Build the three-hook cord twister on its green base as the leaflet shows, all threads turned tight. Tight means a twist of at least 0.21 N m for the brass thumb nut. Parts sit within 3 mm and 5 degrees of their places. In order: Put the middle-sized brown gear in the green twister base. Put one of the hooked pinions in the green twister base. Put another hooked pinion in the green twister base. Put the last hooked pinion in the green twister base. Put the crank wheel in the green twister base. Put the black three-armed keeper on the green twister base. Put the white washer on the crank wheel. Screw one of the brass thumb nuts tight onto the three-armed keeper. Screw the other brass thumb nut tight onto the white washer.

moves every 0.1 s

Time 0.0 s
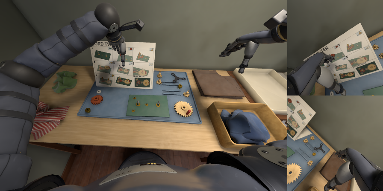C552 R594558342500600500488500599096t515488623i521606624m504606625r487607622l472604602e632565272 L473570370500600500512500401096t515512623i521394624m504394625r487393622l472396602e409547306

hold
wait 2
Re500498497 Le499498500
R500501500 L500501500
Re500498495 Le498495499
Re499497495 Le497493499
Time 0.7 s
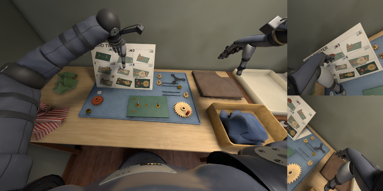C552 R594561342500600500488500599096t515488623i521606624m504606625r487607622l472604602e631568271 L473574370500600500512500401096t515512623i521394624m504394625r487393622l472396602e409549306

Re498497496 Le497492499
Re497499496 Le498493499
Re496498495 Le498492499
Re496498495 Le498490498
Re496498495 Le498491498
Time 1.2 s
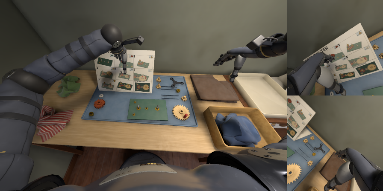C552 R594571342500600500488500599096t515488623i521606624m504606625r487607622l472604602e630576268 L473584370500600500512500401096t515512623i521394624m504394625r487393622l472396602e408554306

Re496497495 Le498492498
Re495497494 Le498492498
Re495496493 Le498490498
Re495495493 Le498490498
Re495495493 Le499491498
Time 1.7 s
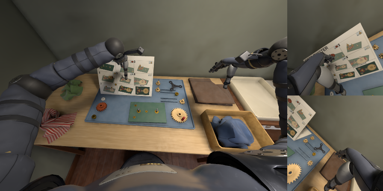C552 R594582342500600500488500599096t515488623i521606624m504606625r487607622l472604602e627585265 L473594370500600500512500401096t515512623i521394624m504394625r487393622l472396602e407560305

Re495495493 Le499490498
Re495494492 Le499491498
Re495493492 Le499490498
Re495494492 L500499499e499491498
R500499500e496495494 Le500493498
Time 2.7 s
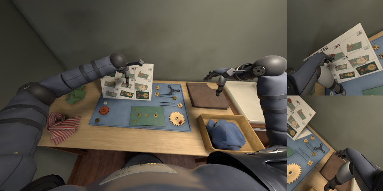C552 R594596342500600500488500599096t515488623i521606624m504606625r487607622l472604602e623594259 L473608370500600500512500401096t515512623i521394624m504394625r487393622l472396602e407566303

hold
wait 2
Lr500504501
Li501500500m501500500r500524499l501512505
Li502500500m502500500r501558481l505543504
Li502500500r502559455l507563480
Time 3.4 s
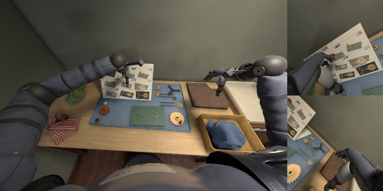C552 R594596342500600500488500599096t515488623i521606624m504606625r487607622l472604602e623594259 L473608370500600500512500401096t515512623i522395624m505394625r487423620l474412608e407566303

Lr502538451l505550456
Lr502511468l503522458
hold
hold
L494504497500501500500t500495501i501509501m500506500r500499495l500499496
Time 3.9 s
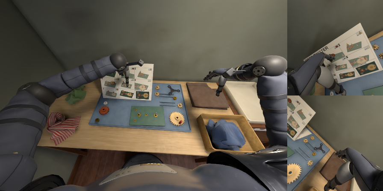C552 R594596342500600500488500599096t515488623i521606624m504606625r487607622l472604602e623594259 L473608370500600500512500401096t515512623i523394624m506394625r490461571l479462563e407566303

L487508493500503500500t500488501i501515501m500512500
L478514488500505500500t500488501i500514500m500512500
L471520485500507500500t500487500i500511500m500512500
L465524482500509500500t500488500i500512500m500512500
L462525479500509499500t500487500i500513500m500512500
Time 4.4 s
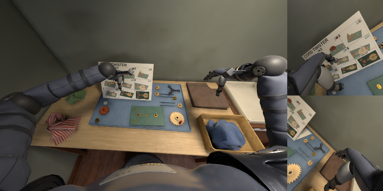C552 R594596342500600500488500599096t515488623i521606624m504606625r487607622l472604602e623594259 L460617364500600500501500400067t515495624i524415625m506411625r490460566l479461560e393571293

L461526479500509499500t500487500i500510500m500512500e464504464
L461526479500510500500t500496500m500505500e468501464
L462526479500510500500t500497500m500505500e471499464
L462527479499509500500t500497500m500503500
L461526480500509500500i500502500l500500499
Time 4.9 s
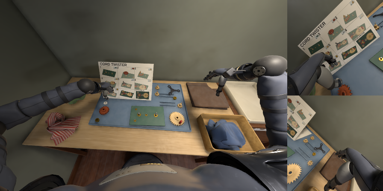C552 R594595342500600500488500599096t515488623i521606624m504606625r487607622l472604602e623594259 L439631352500600500482500402045t515484624i524425625m506423625r490460566l479461560e376571273

L462526480500509500500t501486498i499507499m500507498r500500497l500500497
L468528482500508499500t500497500i500501500m500502500r500500499l500500499
L474529486500506499500t500502500i500498500m500499500r500500501l501500501
R500500500 L482528491500504500500
L490526495r500500501
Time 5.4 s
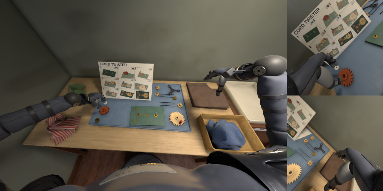C552 R594595342500600500488500599096t515488623i521606624m504606625r487607622l472604602e624594259 L423646344500600501469501405040t515480624i524426625m506425625r490460566l479461560e369572260

L496523498500501500500i500499500
L499517499
L500509499
hold
hold
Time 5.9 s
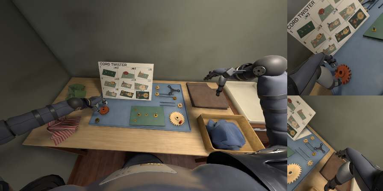C552 R594595342500600500488500599096t515488623i521606624m504606625r487607622l472604602e624594259 L422654343500600501468501405042t515482624i524425625m506424625r490460566l479461560e370574260

hold
L500507501
L500514501
L499517500499500501500e504505505
L500516500e504504505
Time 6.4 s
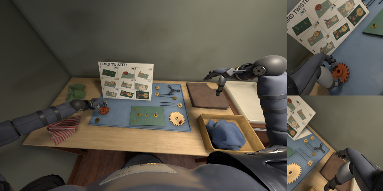C552 R594595342500600500488500599096t515488623i521606624m504606625r487607622l472604602e624594259 L421660343500600500468500405042t515482624i524425625m506424625r490460566l479461560e371577261

L500512501
L500509500
hold
hold
hold
L500500500t500496500i500504500m500504500
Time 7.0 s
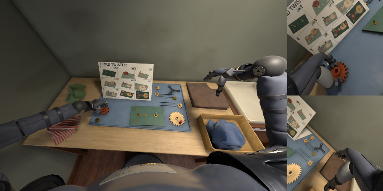C552 R594596342500600500488500599096t515488623i521606624m504606625r487607622l472604602e623594259 L422663343500600500468500405042t515482624i524425625m506425625r490460566l479461560e372578262

Lt500495500
Li500505500m500504500
Lt500496500i500505500m500504500
Lt500497500m500504500
Lt500497500i500505500m500504500
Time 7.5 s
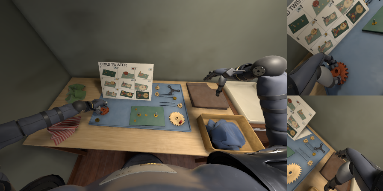C552 R594596342500600500488500599096t515488623i521606624m504606625r487607622l472604602e623594259 L421663343500600500468500405028t515475624i524432625m506431625r490460566l479461560e372578262

Lt500497500i500505500m500504500
Lt500501500i500502500m500504500
Li500499500m500505500
Lt500496499i500502499m500500499
Lt500490498i499505499m500501499r500500498l500500498
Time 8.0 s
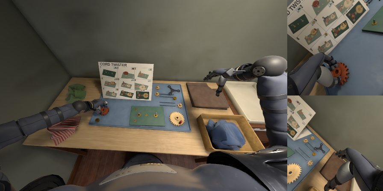C552 R594596342500600500488500599096t515488623i521606624m504606625r487607622l472604602e623594259 L422663343500600500468500405026t515475624i524434625m506435625r490460566l479461560e372578262

Lt500491498i499504499m500500499r500500497l500500497
L500498500r500500497
L500491500t501493499i500505499m500502500r500500497l501500497
L500481500m500503499r500500497
L500473500t502493499r500500497l501499498
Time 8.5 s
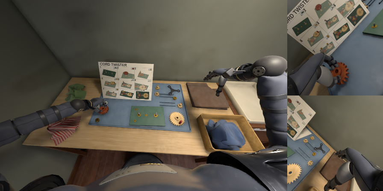C552 R594596342500600500488500599096t515488623i521606624m504606625r487607622l472604602e623594259 L422658343499600500468500405024t515474624i524434626m506435625r490460561l479461555e371576261

L502468499t502492499i499506499m500503499r500500497l500500498
L508467498t502491498l500500498
L516470498500501500500t501491498i499507498r500499497l500500498
L531479496l500499498
L545487494500502500500t501491498m500503499e509506517
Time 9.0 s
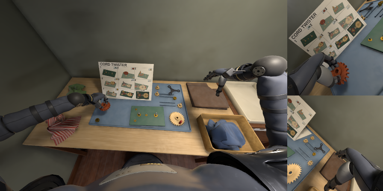C552 R594596342500600500488500599096t515488623i521606624m504606625r487607622l472604602e624594259 L432643342500600500467500405024t515473624i525435626m506435625r491459558l479460552e370572262

L555494492t501490498r499499498l500499499e514511523
L559498492500502500500i498507498l500499499
L561500491500503500500t502489497r499499499
L560500491i498508498r500498499l500499499
L560499491500502500500e533519531
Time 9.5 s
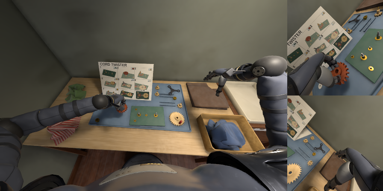C552 R594596342500600500488500599096t515488623i521606624m504606625r487607622l472604602e623594259 L465642337500600500464500407023t516473624i524434626m506435625r490457556l478458551e382582276

L560500491500503499500e536517531
L555500492e537516527
L548500492500502500500
L535499494
L522500496
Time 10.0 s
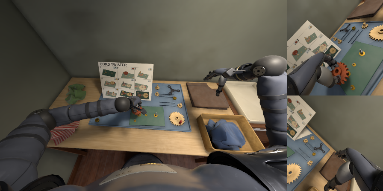C552 R594596342500600500488500599096t515488623i521606624m504606625r487607622l472604602e623594259 L490642333500600500460500408023t516473624i524434626m506435625r490457556l478458551e400590289

L510500498
hold
hold
L500500500
hold
hold
L500499500
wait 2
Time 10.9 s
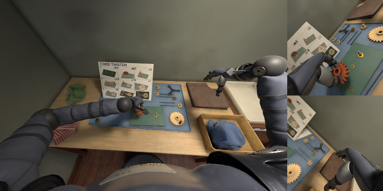C552 R594596342500600500488500599096t515488623i521606624m504606625r487607622l472604602e623594259 L492642333500600500460500408023t516473624i524434626m506435625r490457556l478458551e403591290

L499508501500500499500
L498517502500500498500
L497521502
L498521501501500499500
L499518500
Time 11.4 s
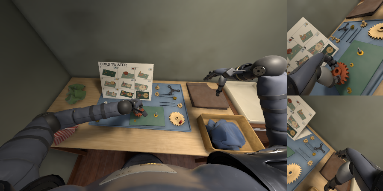C552 R594596342500600500488500599096t515488623i521606624m504606625r487607622l472604602e623594259 L491650334502600501460501408023t516473624i524434626m506435625r490457556l478458551e403595287

L500513499t500489498
L501509499e501501500
L500506500
hold
L500501500
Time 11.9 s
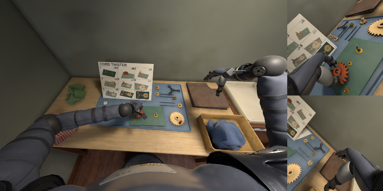C552 R594596342500600500488500599096t515488623i521606624m504606625r487607622l472604602e623594259 L491655334502600501460502408023t515473624i524434626m506435625r490457556l478458551e403596287

hold
hold
L500505500
L500510500
L500512500
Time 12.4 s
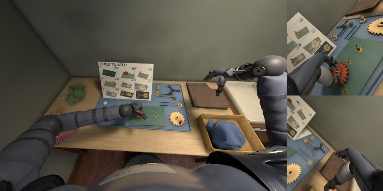C552 R594596342500600500488500599096t515488623i521606624m504606625r487607622l472604602e623594259 L491657334502600501460502408023t514473624i524434626m506435625r490457556l478458551e404597286

L500510500
Lt502489497
L500501500
hold
hold
hold
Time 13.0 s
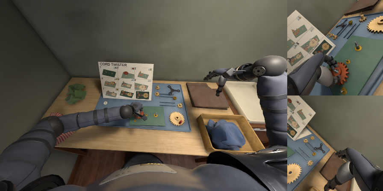C552 R594596342500600500488500599096t515488623i521606624m504606625r487607622l472604602e623594259 L491660334502600501460502408023t515473624i524434626m506435625r490457556l478458551e404598285

Rr500499500
Ri501500500m501500500r500480501l501492504
Ri502500500m502500500r501448487l503463506
Ri502500500r502437457l507439486
Rr502458447l506447460
Rr502486461l505473456
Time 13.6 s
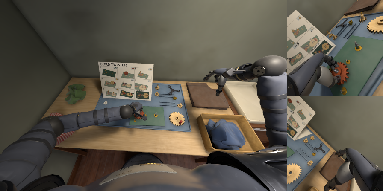C552 R594596342500600500488500599096t515488623i523605624m506606625r489541583l478543590e623594259 L491660334502600501460502408023t515473624i524434626m506435625r490457556l478458551e404598285

Rr501499487l501496474
Rr500500498l500500491
Rt500504501i501493501m500496500r500500497l500501494 Lt502492498i499506498m500502499
R499503501t500512501i501485501m500488500l500500496 Lt501497500i500502500m500501500
R497506501i500486501m500488500 Lt500501500i500499500m500499500
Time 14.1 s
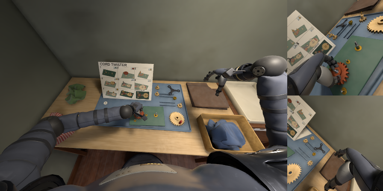C552 R594596342500600500488500599092t515493624i524597626m506601625r490540567l479539560e623594259 L491660334502600501460502408024t515474624i524434626m506435625r490457556l478458551e404598286

R496510502t500513500i500489500m500488500 Lt500502500i500498500m500498500
R494513503500499500500t500512500i500489500m500488500 L500498500t500503500i500497500m500496500
R493517504t500513500i500489500m500488500 L500490500t500504500i500496500m500495500
R492521505500499500500t500513500i500489500m501488500 L499480500t500506500i500492500m500492500r500502504l500502504
R490524506500498500500t500512500i500488500m501488500 L494471499500501500500i500494500l500501503
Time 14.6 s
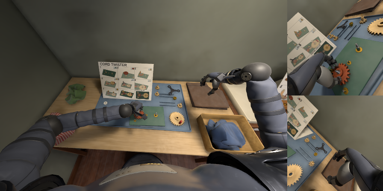C552 R590604344500600500487500599053t515513624i524579626m506582625r490540566l479539560e621598258 L491655334502600501460502408035t515479624i524428626m506429625r490457556l478459551e403597286

R489526506t500510500i500489500m500488500 L487465499r500502507l501502506e484479504
R489526506501499500500t500509500i500494500m500495500 L473469499499502500500r500500504l501501502
R489526507501499500500t500502500i500497500m500495500 L459477498499503501500r500500504l500500502
R488527507500498500500t500503500m500497500 L448485497500504501500r500500502l500500502
R488527506i500497499m500497499 L443490496500504500500r500500502
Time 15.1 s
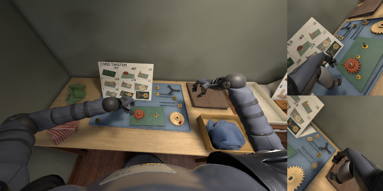C552 R584619348500600500484500599032t515523624i524569626m506570625r490540566l479539560e617604257 L473641333501600501456501410042t515482624i524425626m506425625r490459564l478460557e387584280

R489526506500499500500t501511497i499494498m500495498r500500498l500501498 L442493496499504500500r500500502e460470466
R489527506501499500500t500502500i500499500m500498500r500500499l500500499 L442494497499505501500l500500502
R489527507501498500500i500502501m500500501l501500500 L442494497500505501500r500501501
R489527506t499496501m500502501r500500501l500500501 L443494497500504501500
R490525506500499500500i500502500l500500501 L446494497499503500500l501500501
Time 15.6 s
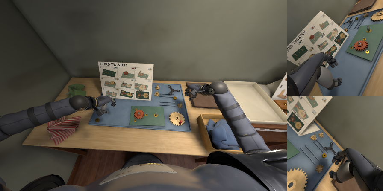C552 R578634351500600500481500598026t515526624i524567626m506568625r490540565l479539559e611609257 L441637331500600501448501414042t515482624i524425626m506425625r490460566l478461559e368569260

R491524505500499500500t500499500 L451494497499503500500
R493521504 L463496498500503501500
R496519503 L477498499
R498517502 L489499499500501500500
R499514501
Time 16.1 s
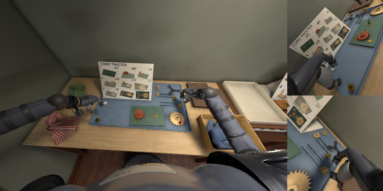C552 R575646353500600500480500598028t515525624i524568625m506568625r490540566l478539560e607613256 L424635330500600500445500416042t515482624i524425626m506425625r490460566l479461560e364562250

R499510500501499500500 L500500500
R500508500
R500504500500500500500
hold
hold
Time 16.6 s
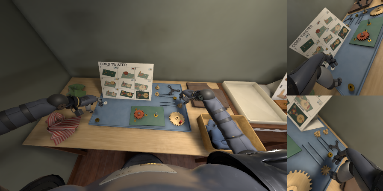C552 R575649354500600500480500598028t515525624i524568625m506568625r490540566l478539560e606614256 L424635330500600500445500417042t515482624i524425626m506425625r490460566l479461560e364562250

R500509500
R500518500
R500523499
R500523499
R500518500
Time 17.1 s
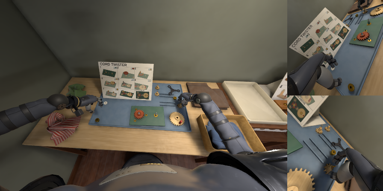C552 R575658353500600500480500598028t515525624i524568625m506568625r490540566l478539560e604616254 L424635330500600500445500417042t515482624i524425626m506425625r490460566l479461560e364562250

R500511500
hold
R500501500
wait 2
Rt500505500i500495500m500495500
hold
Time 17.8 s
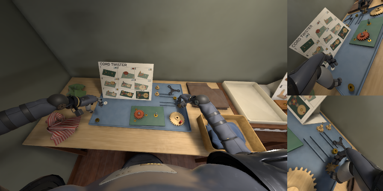C552 R575661354500600500480500598026t515526624i524567625m506568625r490540566l478539560e603616254 L424635330500600500445500417042t515482624i524425626m506425625r490460566l479461560e364562250

Ri500495500m500495500
Rt500504500i500495500m500495500
Ri500495500m500495500
Rt500503500i500495500m500495500
Rt500504500i500495500m500495500
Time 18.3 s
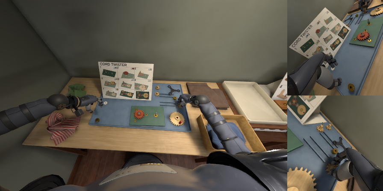C552 R574661354500600500480500598012t515532624i524559625m506559625r490540566l478539560e603616254 L424635330500600500445500417042t515482624i524425626m506425625r490460566l479461560e364562250

Rt500502500i500495500m500495500
Rt500501500i500498500m500499500
Rt500505498i499498499m500498498r500500499l500500499
Rt501510497i499497498m499496497r500500497l501500497
hold
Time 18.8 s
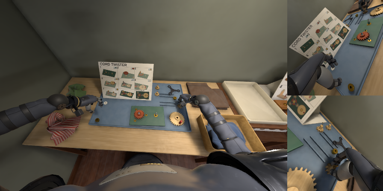C552 R575661354500600500480500598009t515533624i524557625m506558625r490540565l479539559e603616254 L424635330500600500445500417042t515482624i524425626m506425625r490460566l479461560e364562250

R500495500i499496499r500500497l501501497
R500486500r500500497l501500497
R500476500r500500497l500500498
R499469500r500500497l500500498
R495467498500501500500
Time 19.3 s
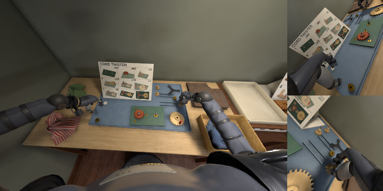C552 R574652354500600500480500598009t515534624i523557626m506557625r490540560l479540555e606614255 L424635330500600500445500417042t515482624i524425626m506425625r490460566l479461560e364562250

R488468496500502500500t500508498r500501497l500501498
R475475492499503500500
R460484488499506500500
R450492485500508500500r499501499l500501498e468520506
R444497483500508500500
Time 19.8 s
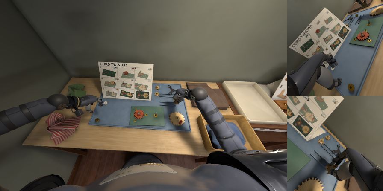C552 R558640348500600500489500599009t515534624i523557626m506557625r490541557l479541552e598619258 L424635330500600500445500417042t515482624i524425626m506425625r490460566l479461560e364562250

R441499482500508500500
R441500482500508500500i499495498r500501499
R441500482500509500500
R441500482499509500500
R443499483500508500500m500496499r500502499e459507510
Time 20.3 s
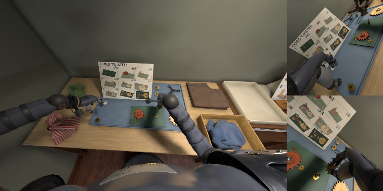C552 R525640338500600500506500600009t515534624i523556625m506557625r490542556l478541551e573629261 L424635330500600500445500417042t515482624i524425626m506425625r490460566l479461560e364562250

R448500484500507500500e468502513
R460500487500506500500e472501509
R473500491499504500500
R484500495
hold
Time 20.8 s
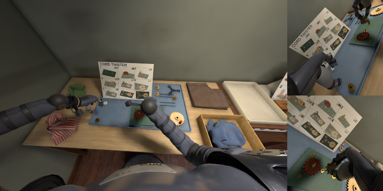C552 R505640332500600500515500599009t515533624i523556625m506557626r490543556l478541551e559630265 L424635330500600500445500417042t515482624i524425626m506425625r490460566l479461560e364562250

R499500499500500500500
hold
hold
hold
hold
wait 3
